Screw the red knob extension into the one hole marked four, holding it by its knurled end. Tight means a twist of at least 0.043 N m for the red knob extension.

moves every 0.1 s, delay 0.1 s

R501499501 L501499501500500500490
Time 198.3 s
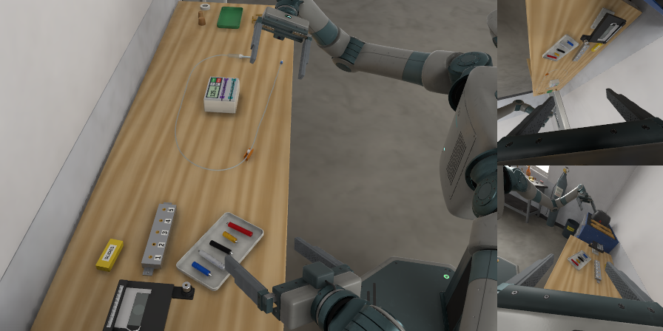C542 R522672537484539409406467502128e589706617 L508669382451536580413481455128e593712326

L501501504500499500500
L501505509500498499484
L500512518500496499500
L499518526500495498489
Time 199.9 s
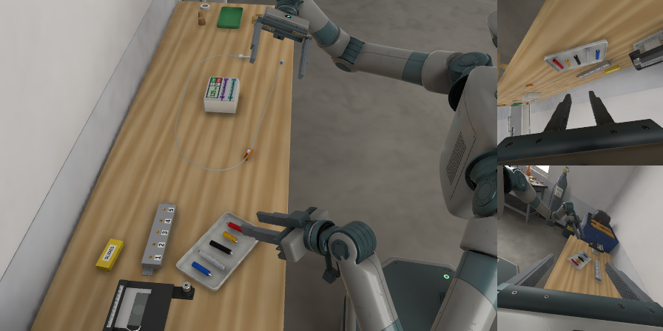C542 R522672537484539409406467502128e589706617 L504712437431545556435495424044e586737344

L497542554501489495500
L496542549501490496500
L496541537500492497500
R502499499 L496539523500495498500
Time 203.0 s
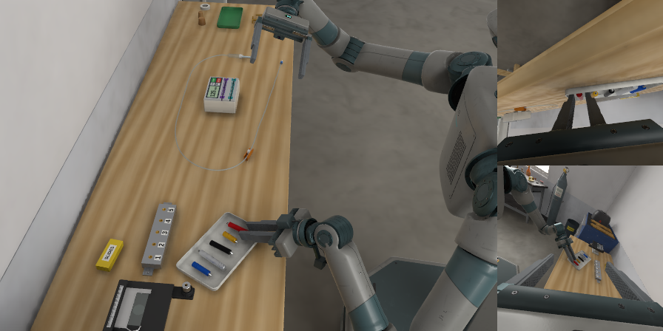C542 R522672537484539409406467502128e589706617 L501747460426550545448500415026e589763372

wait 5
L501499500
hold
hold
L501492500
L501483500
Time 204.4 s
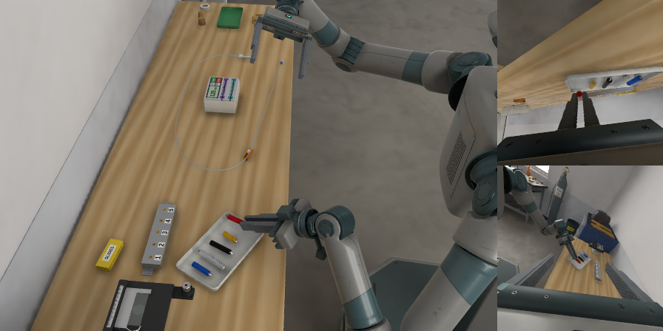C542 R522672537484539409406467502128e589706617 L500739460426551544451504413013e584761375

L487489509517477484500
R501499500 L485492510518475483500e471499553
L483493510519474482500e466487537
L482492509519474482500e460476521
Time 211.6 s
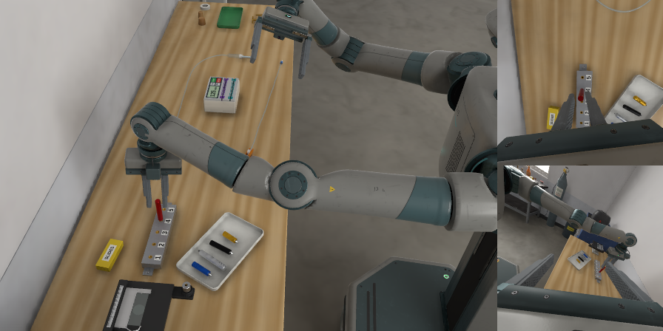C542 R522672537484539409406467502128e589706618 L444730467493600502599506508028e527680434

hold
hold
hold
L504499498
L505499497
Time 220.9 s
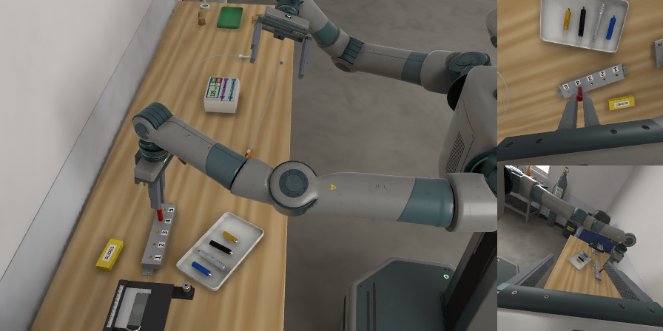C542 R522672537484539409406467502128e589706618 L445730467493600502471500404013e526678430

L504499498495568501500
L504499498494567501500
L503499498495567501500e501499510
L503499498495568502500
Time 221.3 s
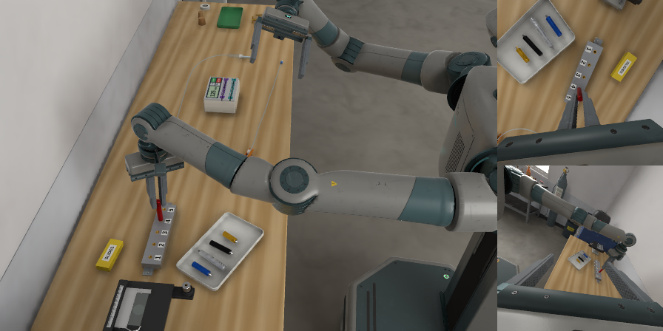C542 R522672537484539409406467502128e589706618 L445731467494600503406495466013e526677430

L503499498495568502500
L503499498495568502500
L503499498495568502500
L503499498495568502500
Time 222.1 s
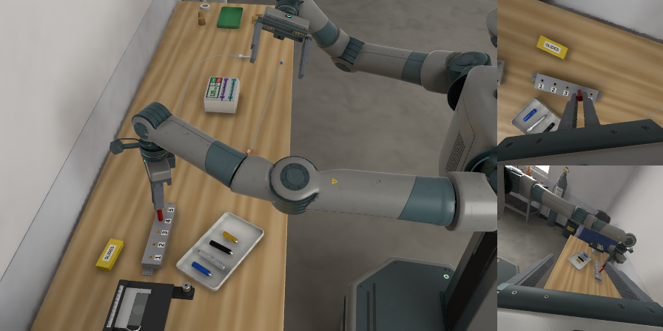C542 R522672537484539409406467502128e589706618 L445731467493600502476497597013e526676430

L503499498497540500500
hold
hold
hold
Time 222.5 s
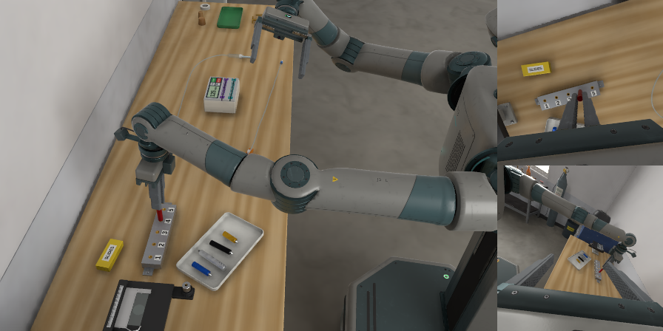C542 R522672537484539409406467502128e589706618 L445731467493600502522500598013e526675430

hold
L503499498501483500510
L503499498502464500509
L503499498504446499500
L503499498505437499500
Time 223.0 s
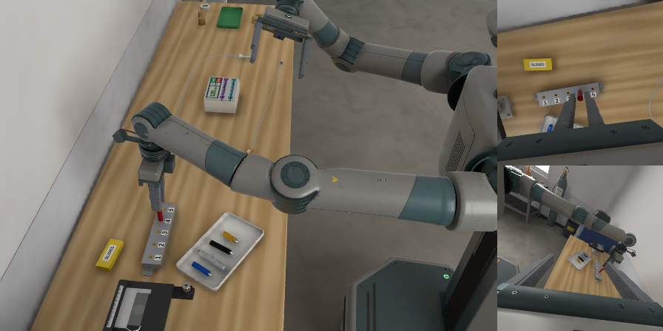C542 R522672537484539409406467502128e589706618 L445731467493600501504499600022e526675429

L503499499505433499500
L502499499504431499500
L502499499504431499500e502503511
L502499499505431499500
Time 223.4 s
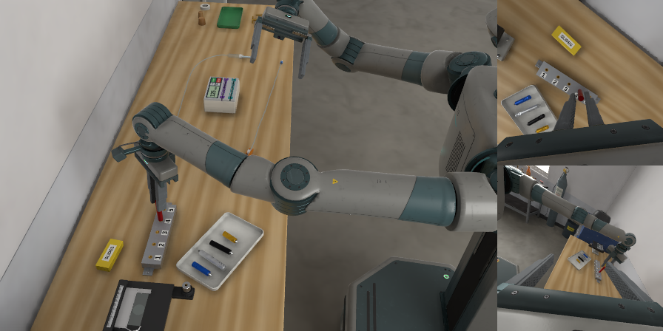C542 R522672537484539409406467502128e589706618 L445731467493600501432494573022e526675429

L503500499505431499500
L502500498505431499500
L503499498505431499500
L503499499505431499500
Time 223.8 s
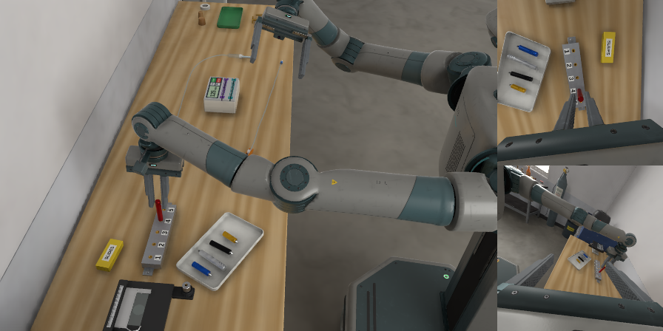C542 R522672537484539409406467502128e589706618 L445731467494600501400494497022e527677431

L503499499504431499500
L502499499504431499500
L502498499504431499500
L502499499505431499500
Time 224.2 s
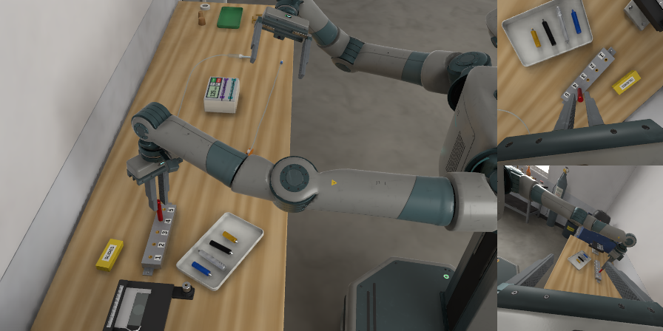C542 R522672537484539409406467502128e589706618 L445731467494600501436497423022e527677432

Re498500498 L503499499505431499500e501504507
L503500499505430499500
L503499499504430499500
L502500498504431499500
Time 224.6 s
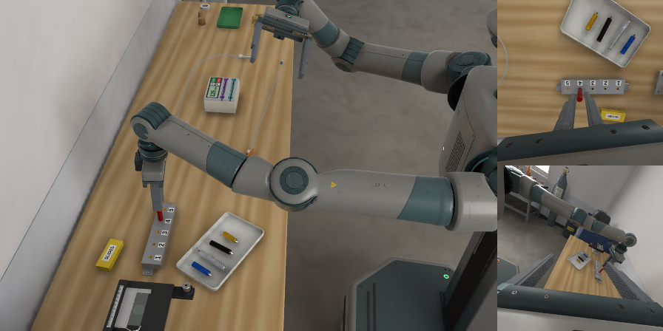C542 R522672537484539409406467502128e589706617 L445730467494600502516503401022e527678432

L502499499504431499500
L502499498504431499500
L503499499505431499500
L503499498505431499500
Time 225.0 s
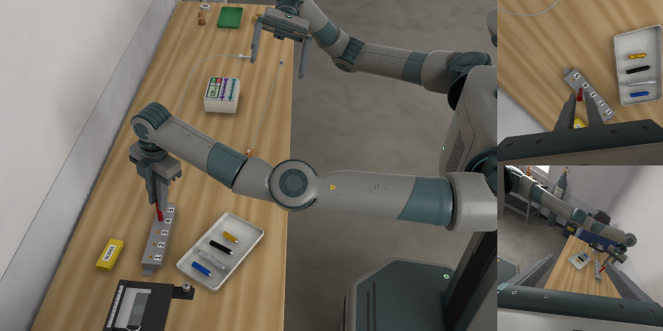C542 R522672537484539409406467502128e589706617 L445731467494600502585506447022e527679433

L503500498505431499500
L502499499504432499500
L502499499504436499500
L502499500503453499500
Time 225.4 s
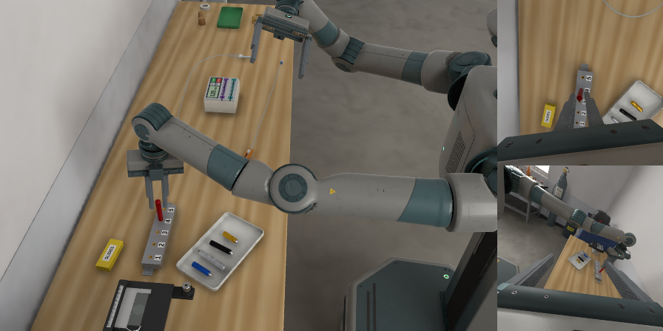C542 R522672537484539409406467502128e589706617 L445731467493600502596506528022e527681432

L502499499502472499488
L503500498501488500500
L503499498
hold
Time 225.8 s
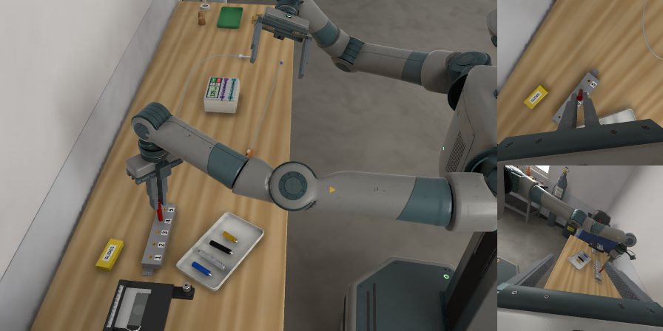C542 R522672537484539409406467502128e589706617 L445731467494600502575504566013e527680433

L503499498500503500496
L503499499499522500500
L503499499497545501500e500497509
L503499499495563501500
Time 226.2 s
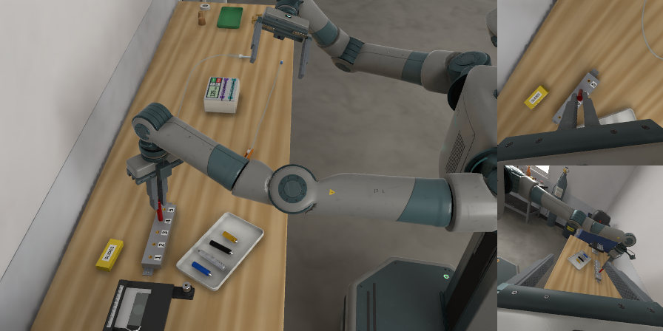C542 R522672537484539409406467502128e589706617 L445731467493600502578504562013e527681432

L503499499495569502500
L503499499495571502500
L503499499495572502500
L503499499495572501500
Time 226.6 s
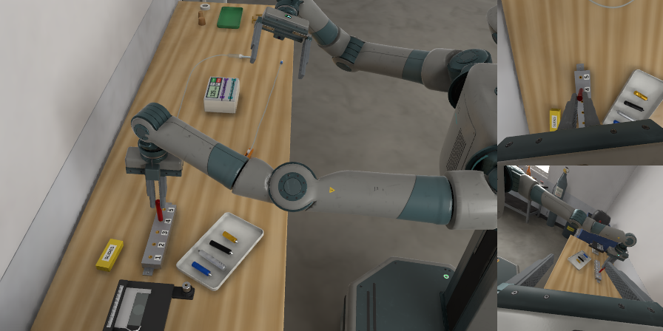C542 R522672537484539409406467502128e590705618 L445731467494600502599507488013e527680433

L504499499495572501500
L504499499496572501500
L504499498496572501500
L504499498496572501500
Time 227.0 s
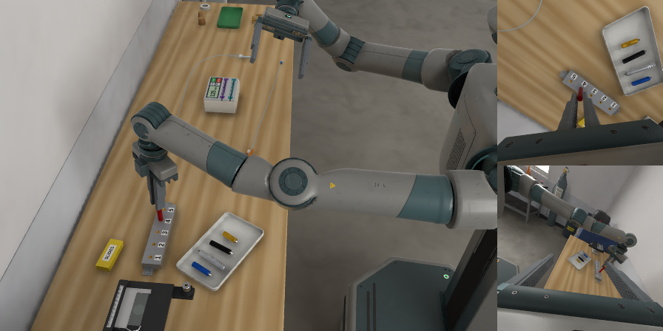C542 R522672537484539409406467502128e590705618 L445731467494600501554505416013e527678433

L504499498495572501500
L504499498495572501500e500498506
L504499498495572501500
L504499498495572501500
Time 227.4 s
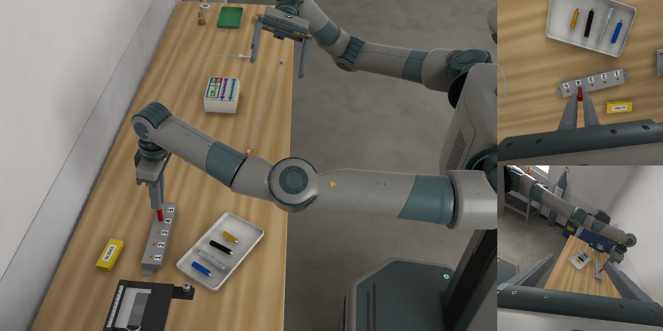C542 R522672537484539409406467502128e590705618 L445731467493600501471499404013e527677432

L504499497495572501500
L504499497495572501500
L504499497495571501500
L503499497494571501500
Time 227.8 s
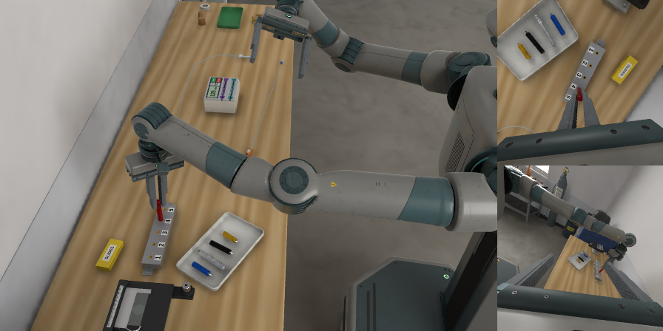C542 R522672537484539409406467502128e589706617 L445731467493600502408495461013e527677430

L503499497494572501500
L503499497495572502500
L503499498495572502500
L503499497495571502500
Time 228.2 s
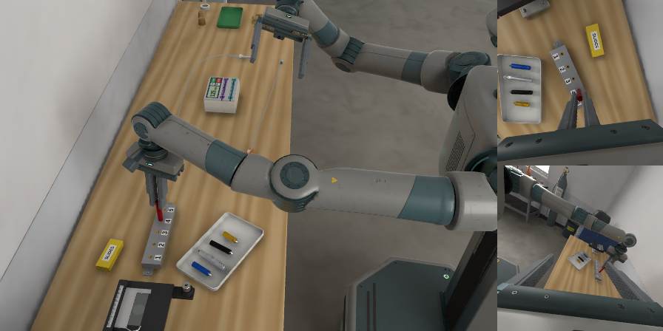C542 R522672537484539409406467502128e589706617 L445731467494600501407494535013e527676431

L503499498495569501500
L503499498495568501500
Re498501498 L503499498496568501500e501500507
L503499498497552501500
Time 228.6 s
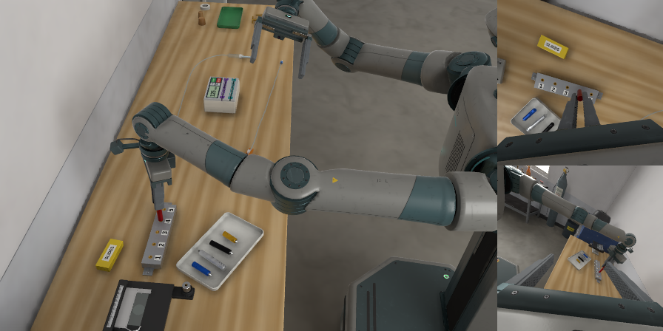C542 R522672537484539409406467502128e589706617 L445731467493600502475497597013e526675429

L503499498498530500500
hold
hold
hold
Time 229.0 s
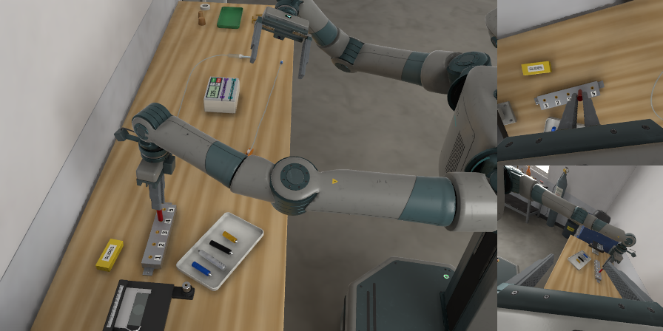C542 R522672537484539409406467502128e589706617 L445731467493600502520499598013e526675429

L503499498501484500510
L503499498502466500509
L503499498504448499500
L502499499504438499500
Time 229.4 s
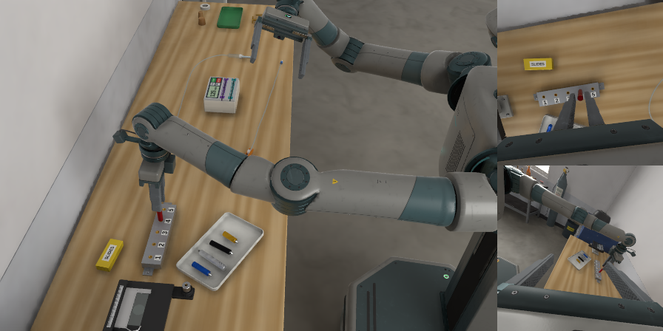C542 R522672537484539409406467502128e589706617 L445731467493600502504499600023e526676429

L502499499505433498500
L502499499505431499500
L503499499505431499500
L503499498505431499500
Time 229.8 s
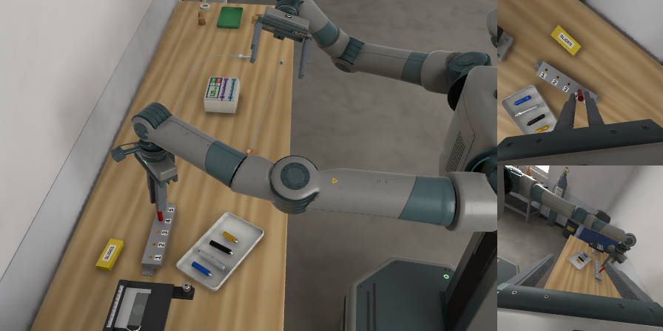C542 R522672537484539409406467502128e589706617 L445731467493600502432494573022e527676430

L503499499505431499500
L502500499505431499500
Re498501498 L502500499505431499500e501503511
L502499499505430499500
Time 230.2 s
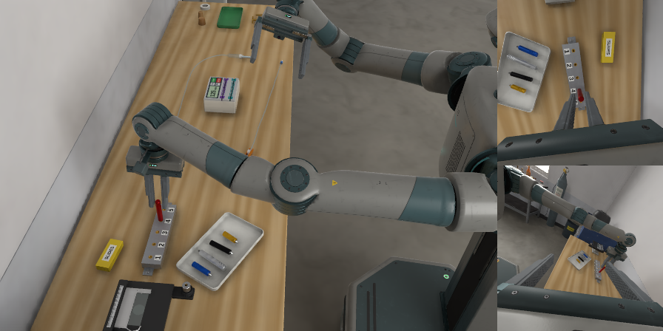C542 R522672537484539409406467502128e589706617 L445731467493600502400493498022e526676430

L502499499505430499500
L502499498505431499500
L503499498505431499500
L503499498505431499500
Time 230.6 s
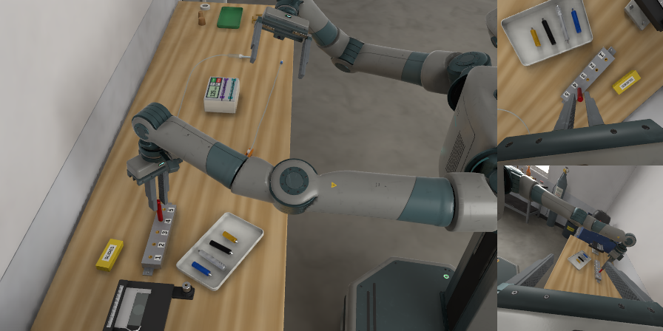C542 R522672537484539409406467502128e589706617 L445731467493600502436497423022e527678431

L502499499505431499500
L502499499505431498500
L502499500505431498500
L502499499504431499500
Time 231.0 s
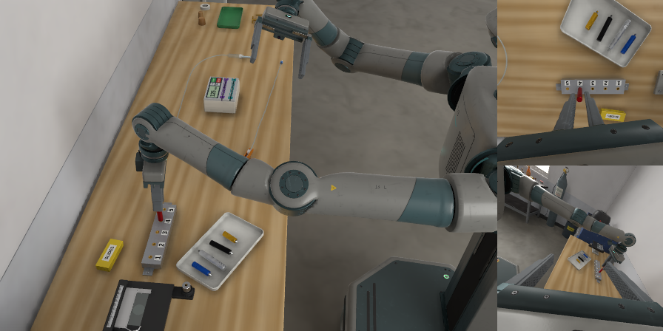C542 R522672537484539409406467502128e589706617 L445731467493600502516503401022e527679431

Re498500498 L502500499504431499500e501504509
L502500499505431499500
L503500499505431499500
L503499499505431499500
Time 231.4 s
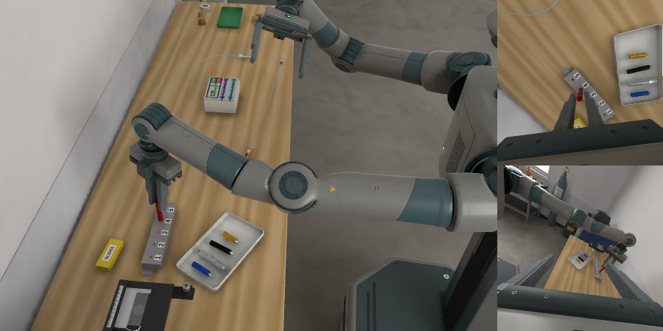C542 R522672537484539409406467502128e589706617 L445731467493600502584507447022e527680432

L503499499505431498500
L502499498505432498500
L502499499504437498500
L502499499503453499500
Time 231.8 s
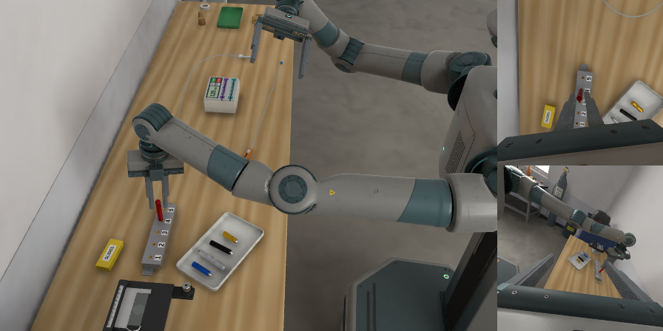C542 R522672537484539409406467502128e589706617 L445731467493600503596506528022e527681432

L503499499502472500488
L503499498501488500500
L502499497500496500500
L503499498
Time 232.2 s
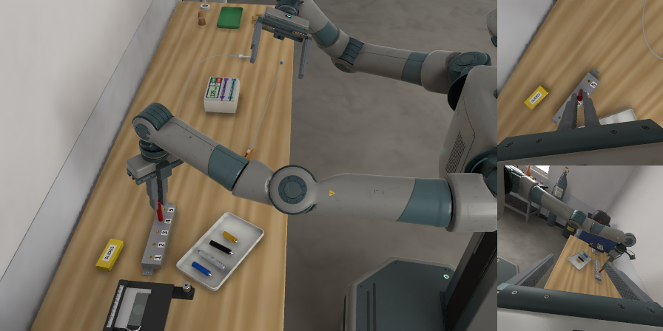C542 R522672537484539409406467502128e589706617 L445731467493600502575504566013e527682432

L503499498499503500500
L503499498498522500497
L503499498497545501506
L503499498496563501500
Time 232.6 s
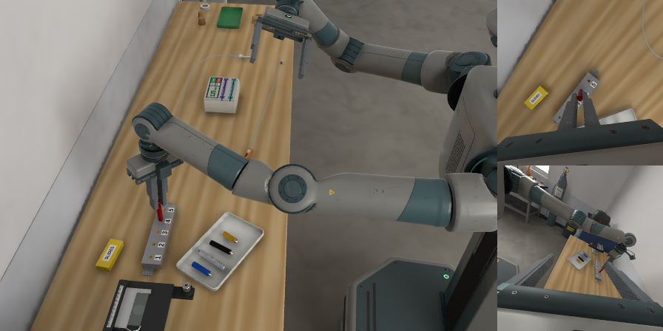C542 R522672537484539409406467502128e589706617 L445731467493600502579504562013e527681433

L503499499495570502500
L503499499495571502500
L503499499495572502500e501497504
L503499499495572501500
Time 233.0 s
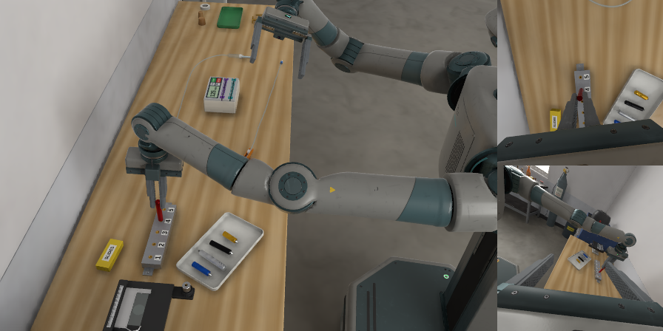C542 R522672537484539409406467502128e589706617 L445731467493600502599507487013e527680432

L504499499495572501500
L504499499495572502500
L504499499496572502500
L504499498496572501500
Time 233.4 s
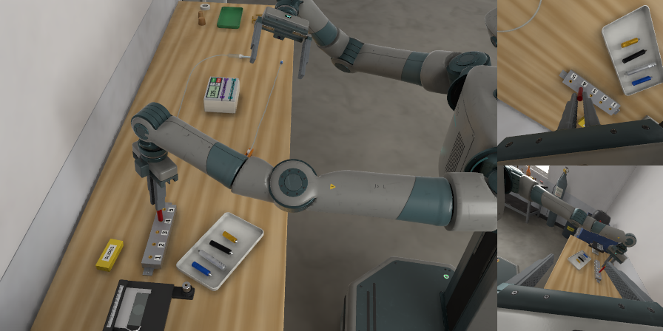C542 R522672537484539409406467502128e589706617 L445731467493600502554505416013e527679432

L504499498495572500500
L504499498495572501500
L504499498495572501500
L504499498495572501500
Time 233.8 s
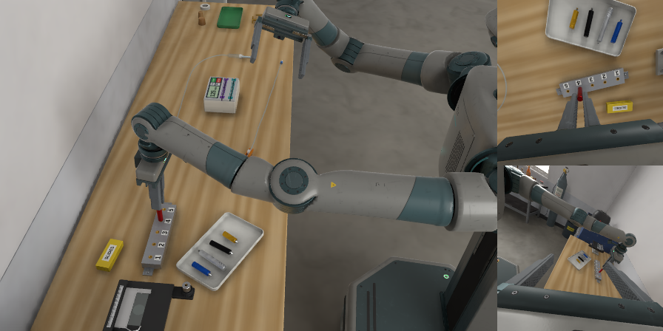C542 R522672537484539409406467502128e589706617 L445731467493600502470500405013e527678431

Re498501498 L504499497495571501500e501498508
L504499498495571501500
L503499498495572501500
L503499498494572502500
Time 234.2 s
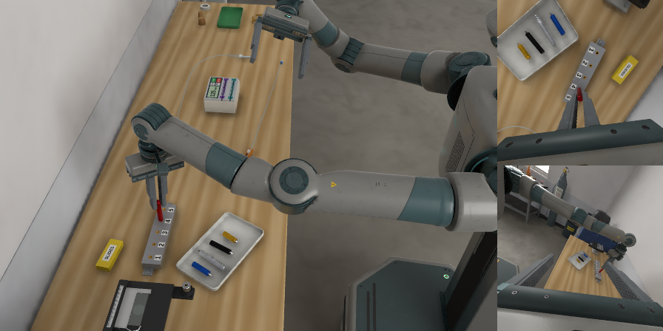C542 R522672537484539409406467502128e589706617 L445731467494600503408495461013e527677430

L503499498495572502500
L503499498495572502500
L503499498495572502500
L503499498495572502500
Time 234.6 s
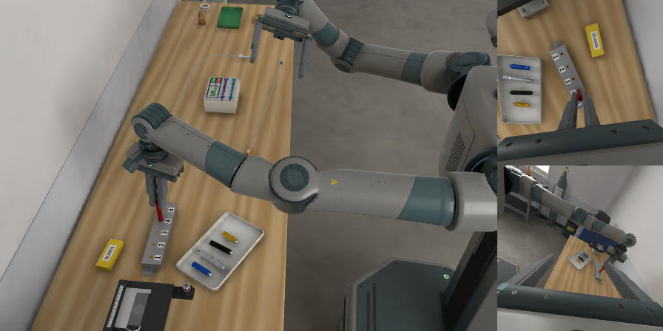C542 R522672537484539409406467502128e589706617 L445731467494600502411493546013e527676430

L503499498495572501500
L503499498495571501500
L503499498495568501500
L503499498497550501500
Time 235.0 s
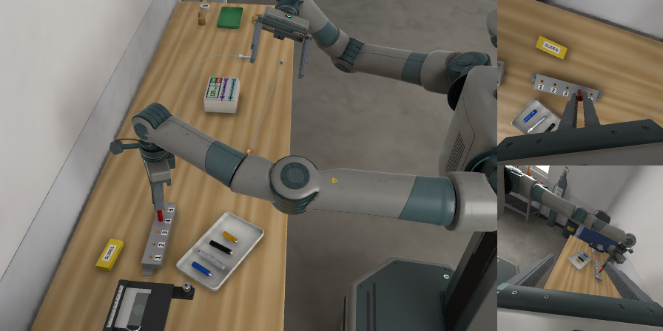C542 R522672537484539409406467502128e589706617 L445731467493600502478497597013e526675430

hold
L503498498499510500500
hold
hold
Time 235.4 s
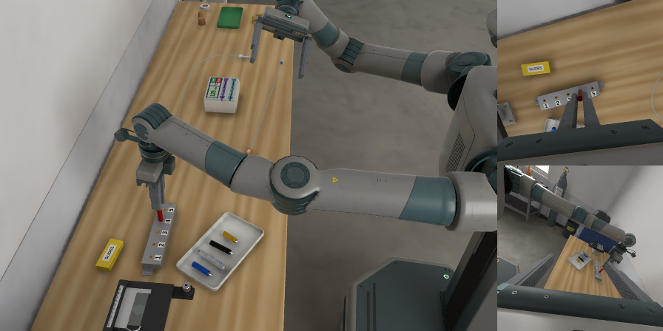C542 R522672537484539409406467502128e589706617 L445731467493600502521499598013e526675429

L503498498501484500510
L503498498503465500509
L503499498504447499500
L502500499504438499500e501505510
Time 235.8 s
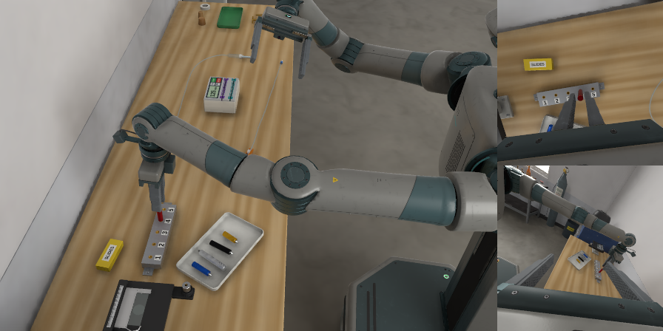C542 R522672537484539409406467502128e589706617 L445731467493600502505499600022e526675429

L502500499505433499500
L503500500505432499500
L503499498505431499500
L502498499505431499500
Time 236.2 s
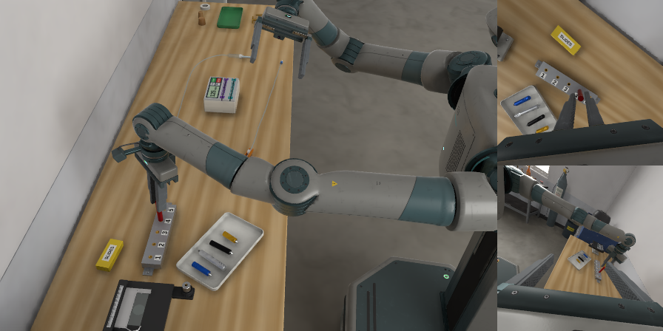C542 R522672537484539409406467502128e589706617 L445731467493600502433494574022e526677429

L502499499505431499500
L502499499505431499500
L502499499505431499500
L502499499505431499500
